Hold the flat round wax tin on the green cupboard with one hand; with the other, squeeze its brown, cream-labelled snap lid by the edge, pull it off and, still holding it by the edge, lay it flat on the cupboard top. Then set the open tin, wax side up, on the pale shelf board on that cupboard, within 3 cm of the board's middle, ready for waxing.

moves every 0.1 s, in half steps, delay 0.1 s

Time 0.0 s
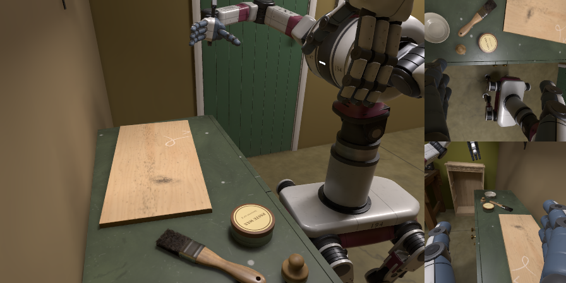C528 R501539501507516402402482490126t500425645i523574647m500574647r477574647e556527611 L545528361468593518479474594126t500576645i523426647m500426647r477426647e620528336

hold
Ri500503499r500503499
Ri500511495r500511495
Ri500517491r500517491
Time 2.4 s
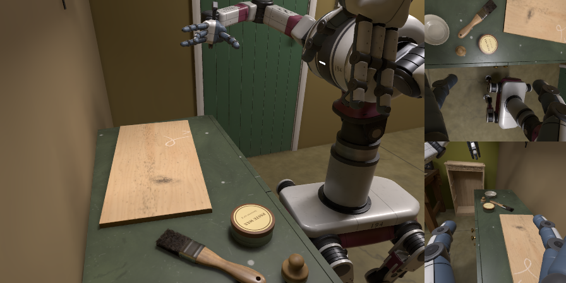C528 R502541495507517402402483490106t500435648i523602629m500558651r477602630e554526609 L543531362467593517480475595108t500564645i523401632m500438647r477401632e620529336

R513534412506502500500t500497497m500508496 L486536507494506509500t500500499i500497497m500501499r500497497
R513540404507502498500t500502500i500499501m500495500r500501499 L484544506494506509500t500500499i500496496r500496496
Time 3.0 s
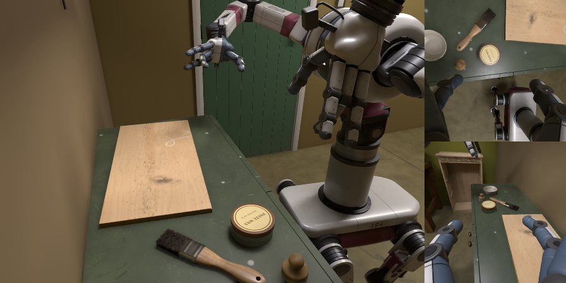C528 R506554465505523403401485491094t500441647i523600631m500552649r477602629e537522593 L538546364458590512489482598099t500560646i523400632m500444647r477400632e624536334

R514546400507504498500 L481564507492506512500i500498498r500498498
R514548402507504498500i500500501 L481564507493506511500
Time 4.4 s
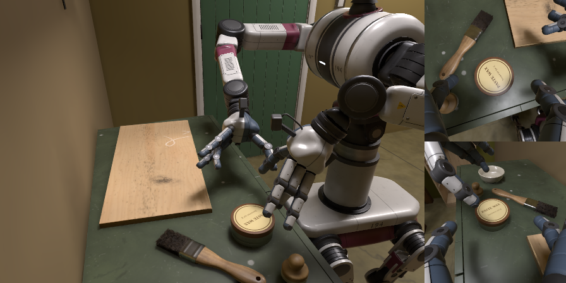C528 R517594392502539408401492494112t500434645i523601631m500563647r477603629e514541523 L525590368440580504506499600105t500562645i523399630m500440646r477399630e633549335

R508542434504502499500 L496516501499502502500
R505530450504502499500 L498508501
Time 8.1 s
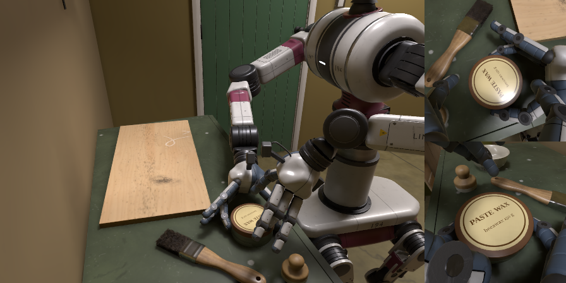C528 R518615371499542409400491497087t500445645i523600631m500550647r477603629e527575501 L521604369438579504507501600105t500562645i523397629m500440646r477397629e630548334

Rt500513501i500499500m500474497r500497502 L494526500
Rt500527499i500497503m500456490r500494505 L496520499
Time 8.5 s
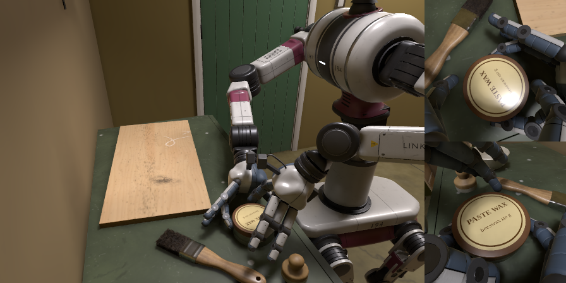C528 R518615371500542409400492497084t500443645i523597634m500545646r477599632e527575501 L520610369438579504507501600105t500562645i523397629m500440646r477397629e627547334

Rt500541494i500494504m500450484r500494505
Ri500495504r500493505
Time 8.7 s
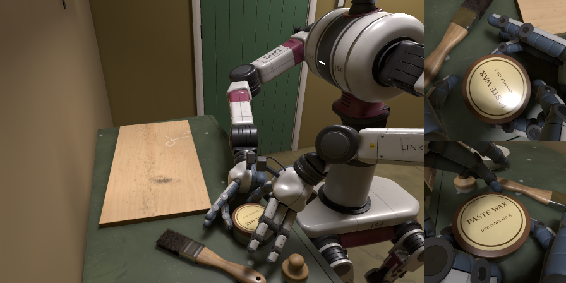C528 R518615371500542409400492497083t500444645i523594637m500545646r477596635e527575501 L520611369438579504507501600105t500562645i523397629m500440646r477397629e626547334

Rt500539495i500496503r500493505
Rt500538495i500495503m500448484r500495503 Lt500496500m500505500
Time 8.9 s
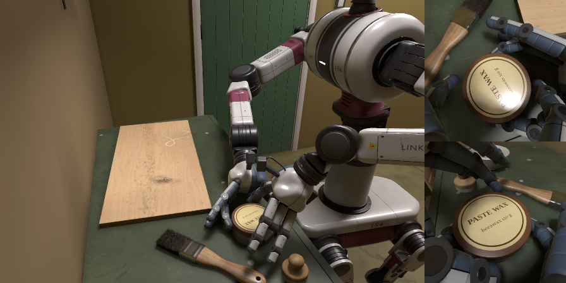C528 R518615371499542409400492497083t500445645i523591639m500546646r477592638e527575501 L520611369438579504507501600105t500562645i523397629m500440646r477397629e626547334

Ri500498501m500448483r500495503 L504498501t500488500m500513500
R500502500 L506498502
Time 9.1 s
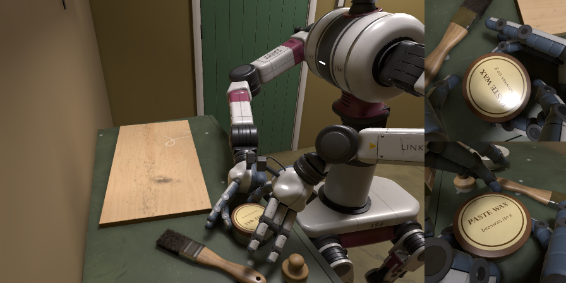C528 R518615371499542409400491497083t500445645i523588641m500546646r477591639e527575501 L520611369438579504507501600101t500560645i523397629m500442646r477397629e626547334

Ri500498501r500494504 Lt500497500m500505500
Ri500496502r500494504 Lt500492501i500503503m500519500r500503503
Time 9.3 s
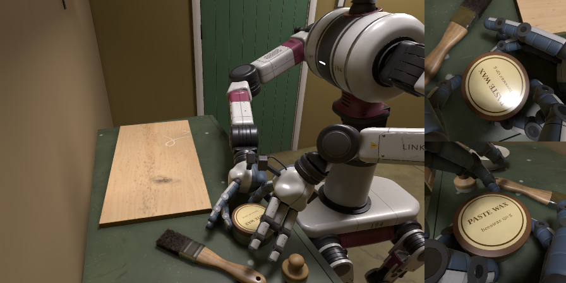C528 R518615371499542409400491497083t500445645i523588641m500546646r477590639e527575501 L520611369438579504507501600093t500557645i523397629m500446646r477397629e627548334

Lt500478501i500506505m500539496r500506505
Ri500496502r500497502 Lt500466498i500506505m500553489r500506505
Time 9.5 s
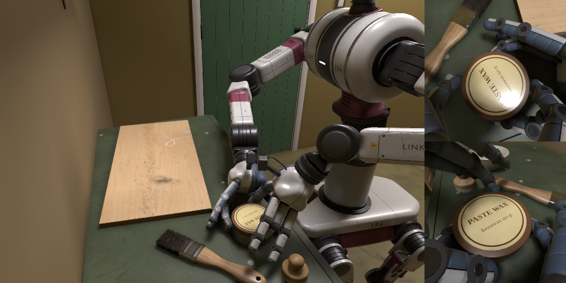C528 R518615371499542409400491497083t500445645i523585642m500546646r477589640e527575501 L520611369438579503507501600092t500557645i523398630m500447646r477398630e627548334

Ri500496502 Li500506505r500506505
L502498501t500462495i500506505m500553486r500506505
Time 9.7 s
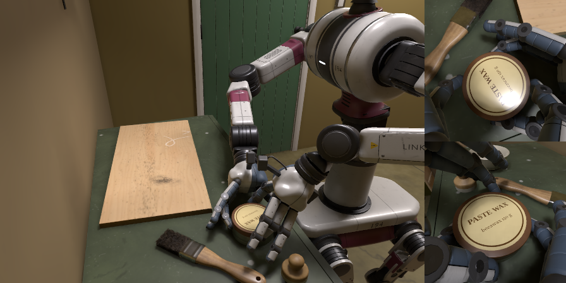C528 R518615371499542409400491497083t500445645i523583643m500545646r477589640e527575501 L520610369438579504507501600090t500557645i523402633m500449647r477402633e627548334

R500502500501500498500i500497501r500498501 L502492501i500506505r500506505
R500504500 L502484501i500507505r500507505
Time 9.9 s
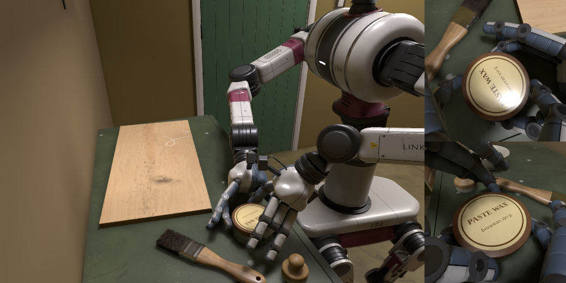C528 R518615371499542409400491497083t500445645i523581644m500545646r477589640e527575501 L520610369438579504507501600090t500556645i523405636m500448647r477405636e627548334

Ri500498501 L502478501t500464496m500554486
Ri500498501r500496502 L500476500
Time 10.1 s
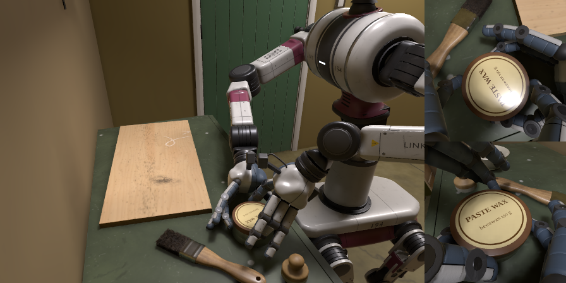C528 R518615371499542409400491497083t500445645i523579644m500546646r477589640e527575501 L521608369438579504507501600090t500556645i523409639m500448646r477409639e627548334

L499472498i500502501r500502501
Rr500495503 L501466496i500503501r500503501
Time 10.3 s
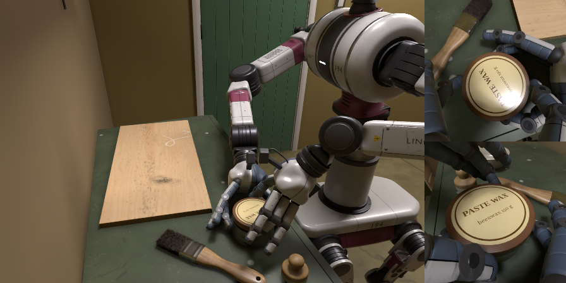C528 R518615371499542409400491497083t500445645i523579645m500546646r477589640e527575501 L521606369438579504507501600090t500556645i523411640m500448646r477411640e628548334

Rr500493504 L507460489
L510460484i500504502r500504502
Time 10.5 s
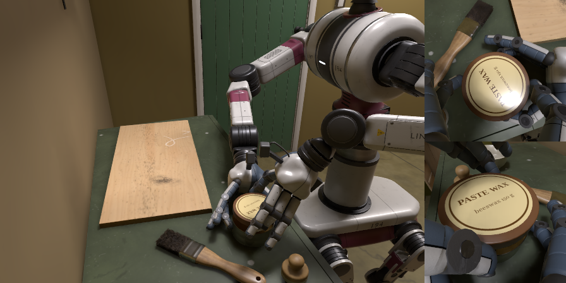C528 R518615371499542409400491497083t500445645i523578645m500546646r477589640e527575501 L521602368438579504507501600090t500556645i523414641m500448646r477414641e629548334

L510470484i500506503r500506503
L508480488
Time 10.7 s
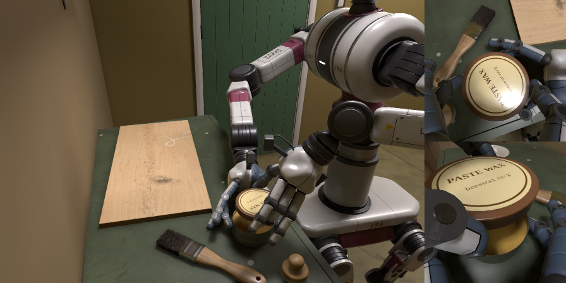C528 R518615371499542409400491497083t500445645i523578645m500546646r477588640e527575501 L522598367438579504507501600090t500556645i523415642m500448646r477415642e631549334

Li500505502r500505502
L501498496i500504502r500504502
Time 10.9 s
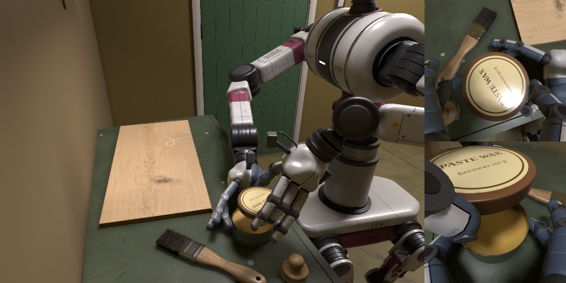C528 R518615371499542409400491497083t500445645i523578645m500546646r477588640e527575501 L523596365438579504507501600090t500556645i523419644m500448646r477419644e633550335

hold
hold
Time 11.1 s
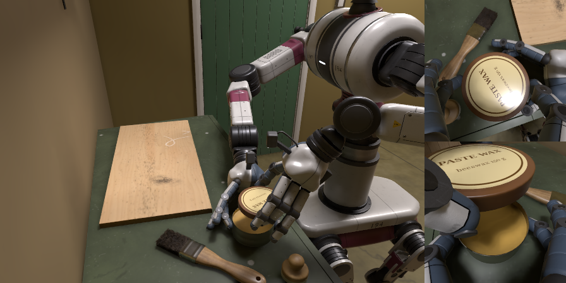C528 R518615371499542409400491497083t500445645i523578645m500546646r477588640e527575501 L523596365438579504507501600090t500556645i523421645m500448646r477421645e633550335

Li500493496r500493496
Li500483490r500483490
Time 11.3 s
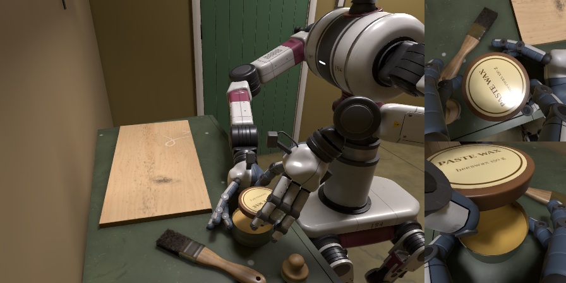C528 R518615371499542409400491497083t500445645i523578645m500546646r477588640e527575501 L523596365438579504507501600090t500556645i523422645m500448647r477422645e633550335

Li500483490r500483490
Li500484489r500484489
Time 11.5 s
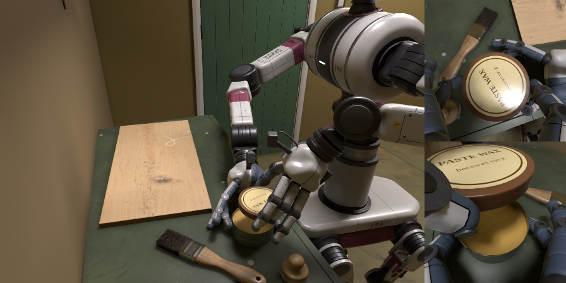C528 R518615371499542409400491497083t500445645i523578645m500546646r477588640e527575501 L523596365438579504507501600090t500556645i523412640m500448647r477412640e633550335

Li500488490r500488490
hold
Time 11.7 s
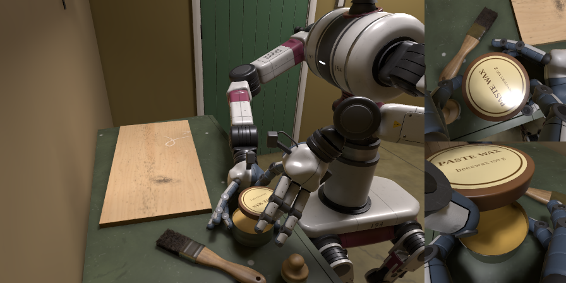C528 R518615371499542409400491497083t500445645i523578645m500546646r477588640e527575501 L523596365438579504507501600090t500556645i523403634m500449647r477403634e633550335

hold
hold
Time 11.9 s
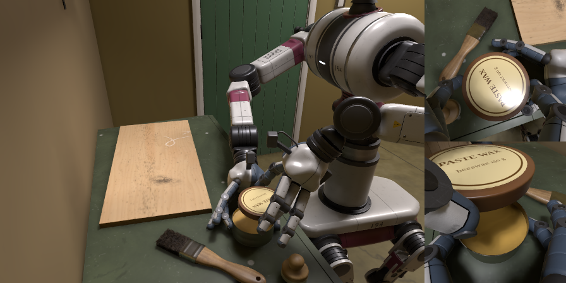C528 R518615371499542409400491497083t500445645i523578645m500546646r477588640e527575501 L523596365438579504507501600090t500556645i523398629m500449647r477398629e633550335

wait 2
R496494507
R488484515
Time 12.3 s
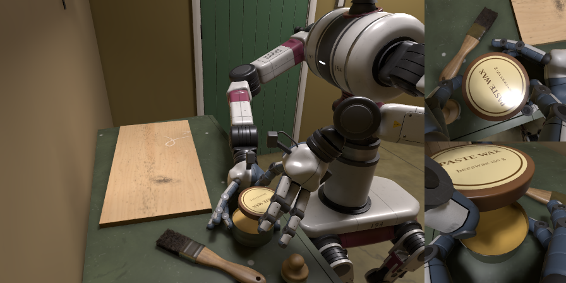C528 R518615371499542409400491497083t500445645i523578645m500546646r477588640e527575501 L523596365438579504507501600090t500556645i523397628m500448647r477397628e633550335

R478472527501502498500
R469464539500506500500r500497501e478488544
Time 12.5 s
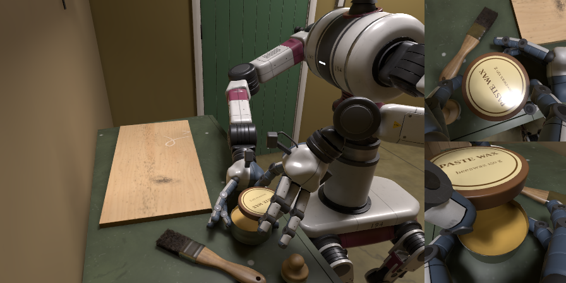C528 R517614372499542409400491497083t500445645i523578645m500546646r477583643e526574503 L523596365438579504507501600090t500556645i523397628m500448647r477397628e633550335

R454464556500512500500e476500560
R442470569500516500500r500497501e478510573 L499502502
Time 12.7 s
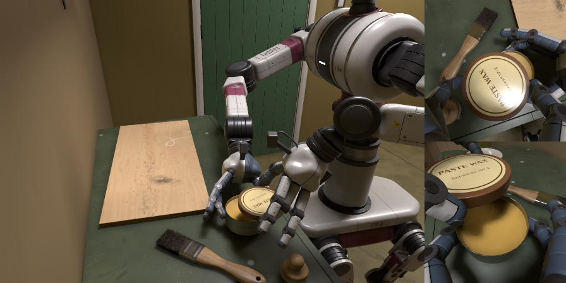C528 R513610376498543410400491499083t500445645i523578645m500546646r477582644e523573507 L523596365438579504507501600090t500556645i523397628m500448647r477397628e633550335

R436476578500520500500e484518576 L497508505501498498500
R433480579500524500500e490522576 L493514511500498494500
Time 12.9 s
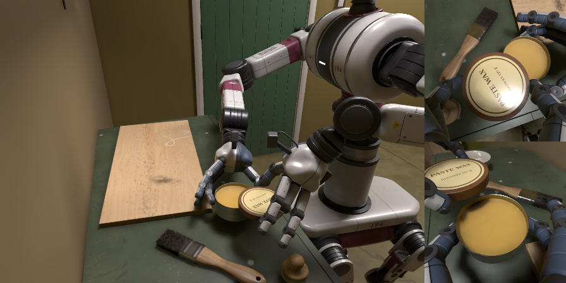C528 R507607384492543410401491505083t500445645i523578645m500546646r477580644e521574515 L523596365438579504507501600090t500556645i523397628m500448647r477397628e633550335

R433484581499524502500e495522571 L488526520500500492500
R431488581499524502500e498520568 L484536527501500490500
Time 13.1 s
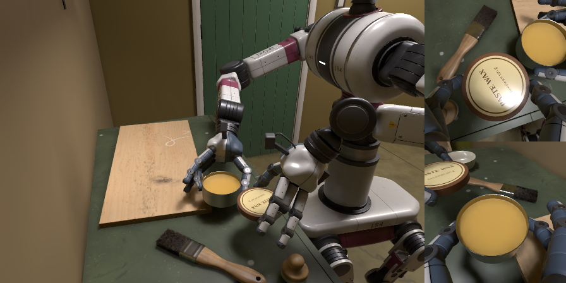C528 R500605393484543411401491513083t500445645i523578645m500546646r477579644e519576523 L522597366440580503506500600090t500556645i523397628m500448647r477397628e631549334

R433492579500524500500e501516565 L484546529499500487500
R433496579500524500500e502514561 L486554529499500487500
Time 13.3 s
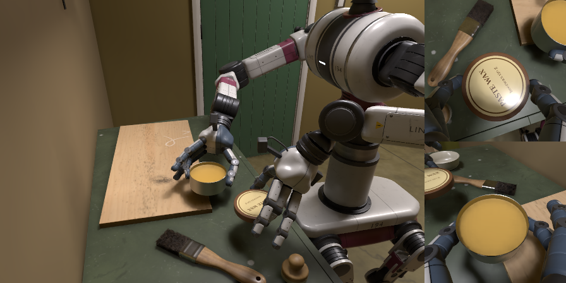C528 R492603401476542413403490522083t500445645i523578645m500546646r477579644e519578531 L521601369443582504506500600090t500556645i523397628m500448647r477397628e626546334

R431498581499522502500e505512559 L490550520500500492500
R431500581499522502500e506512555 L495542511501500496500
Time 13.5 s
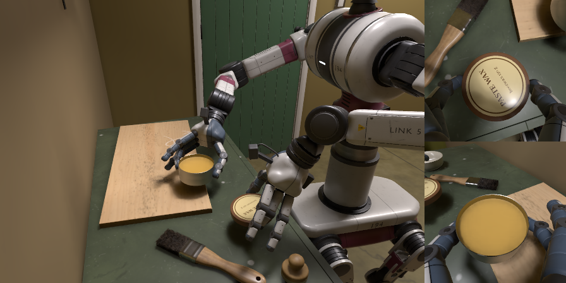C528 R485603410468543415405490531083t500445645i523578645m500546646r477579644e519580537 L519607372447585503506500600090t500556645i523397628m500448647r477397628e619543334

R433504579500522500500e507510552 L499532504501500498500
R433508579502522501500e508508548 L500522500
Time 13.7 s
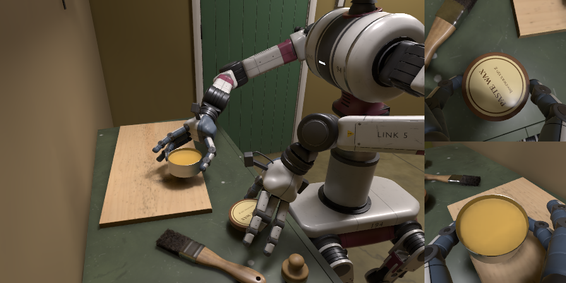C528 R477603419461542418408490538083t500445645i523578645m500546646r477579644e520581544 L519612374448586504506500600090t500556645i523397628m500448647r477397628e616543334

R433510579501520502500e511506544 L500516500
R437510574499520502500 L502512501
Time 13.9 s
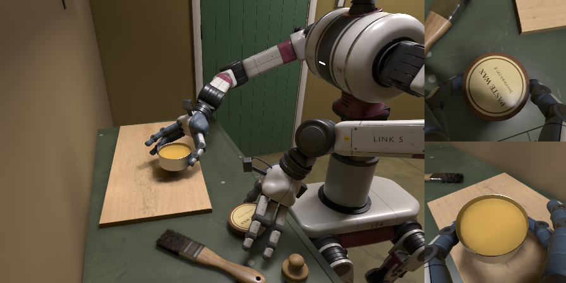C528 R469604428454542422412489546083t500445645i523578645m500546646r477579644e521582549 L518615374449586504506500600090t500556645i523397628m500448647r477397628e615543334

R446510562499518502500 L502508501
R457514551500514500500
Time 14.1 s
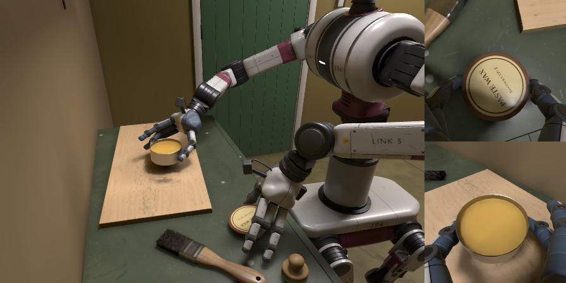C528 R462604436448542425415489552083t500445645i523578645m500546646r477579644e522582553 L519616374449586504506500600090t500556645i523397628m500448647r477397628e614543334

R470514535500510500500
R482510522500506500500
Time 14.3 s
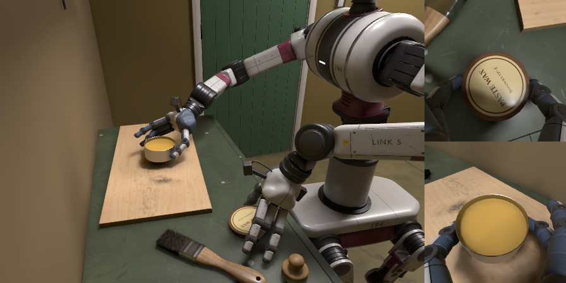C528 R457606442445542428418489556083t500445645i523578645m500546646r477579644e523583556 L519616374449586503506500600090t500556645i523397628m500448646r477397628e614543334

R491504510
hold
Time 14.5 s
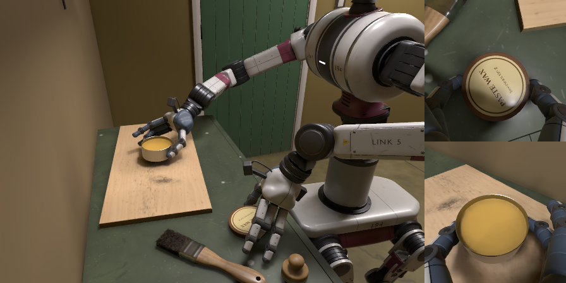C528 R455607445443542429420489558083t500445645i523578645m500546646r477579644e523583557 L519616374449586503506500600090t500556645i523397628m500448646r477397628e614543334

hold
hold
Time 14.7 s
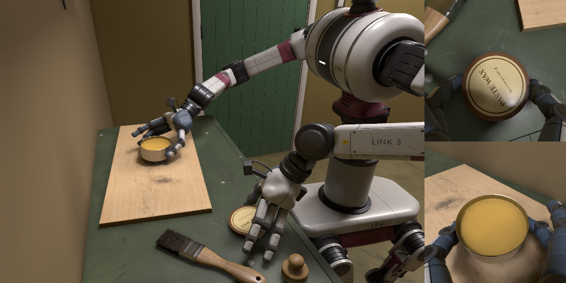C528 R455607445443542430420489559083t500445645i523578645m500546646r477579644e523583557 L519616374449586503506500600090t500556645i523397628m500448646r477397628e614543334

L500500500t500481500m500529497
R502500501 L500498500t500499500m500500501
Lt500501500m500499500
Lt500503500m500498500
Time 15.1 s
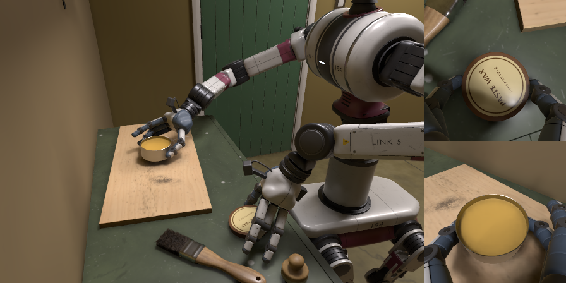C528 R455608445443542430420489559083t500445645i523578645m500546646r477579644e523583557 L519616374449586503506500600092t500556645i523397628m500447647r477397628e614543334

Lt500504500m500498500
L500498500t500507500m500494500
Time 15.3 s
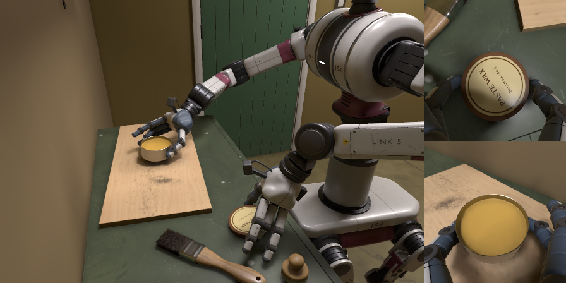C528 R455608445443542430420489559083t500445645i523578645m500546646r477579644e523583557 L519616374449586504506500600095t500558645i523397628m500445647r477397628e614543334

L502488499t500514500i500500501m500485500r500500501
L504476499t500513501m500483500
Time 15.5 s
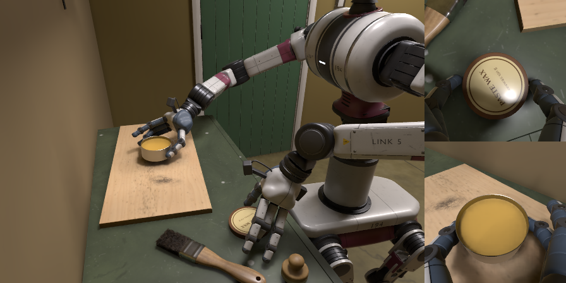C528 R455608445443542430420489559083t500445645i523578645m500546646r477579644e523583557 L519616374449586504506500600100t500560645i523397628m500443647r477397628e614543334

L508458500i500501501r500501501
R500500500 L513444499t500506500
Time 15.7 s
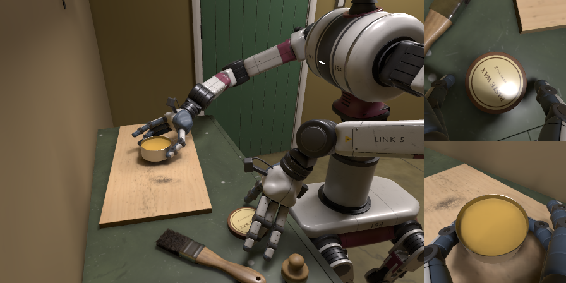C528 R455608445443542430420489559083t500445645i523578645m500546646r477579644e523583557 L519613374449586504506500600121t500570645i523396628m500431647r477396628e616543334

R500506500 L521428497
R501514498 L530418498t500502499
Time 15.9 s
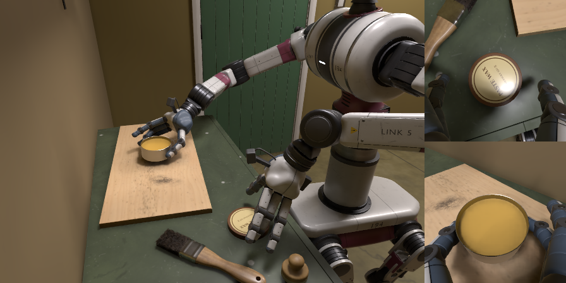C528 R455608445443542430420489559083t500445645i523578645m500546646r477579644e523583557 L521605373449586503506500600126t500574646i523398629m500426647r477398629e621543334

R501516498 L527422499
R500514500 L523436500
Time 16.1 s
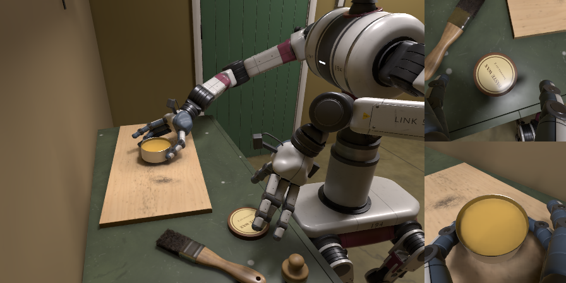C528 R455609445443542430420489559083t500445645i523578645m500546646r477579644e523584557 L523599373448586503506500600126t500575645i523398629m500426647r477398629e623544334

R500512500 L517454498
R502510499e505514497 L511470499
